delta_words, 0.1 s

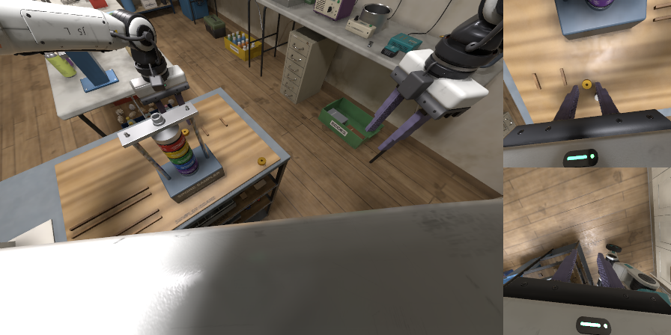R 317 323 275, 0 100 0, 18 0 -98, 50. L -240 418 410, 0 100 0, -82 -1 -57, 42. Base. Head -6 60. Camera 484, 0 87 50, 100 0 0

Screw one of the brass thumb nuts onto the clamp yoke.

R right 0 L down 3 away 1 tipaway 0 B500500500
